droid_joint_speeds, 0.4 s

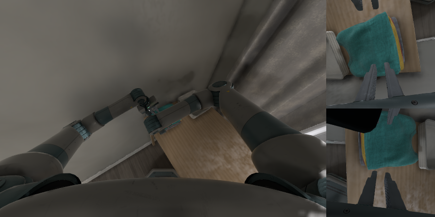R joints 69 7 -111 116 46 -102 91, 450 -14 916, 37 -23 -90, 35 -86 37, 19. L joints 40 27 -58 107 -135 81 -92, 576 53 916, 23 -31 -92, -40 83 -38, 19. Torso joints 877. Base. Head 0 54. Camera 129 2 1591, 58 0 -82, 0 -100 0

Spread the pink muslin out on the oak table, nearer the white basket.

[0.00, 0.00, 0.00, 0.00, 0.00, 0.00, 0.00, 0.85, 0.00, 0.00, 0.00, 0.00, 0.00, 0.00, 0.00, 0.85, 0.000, 0.000, 0.005, -0.452, 0.00, 0.00]
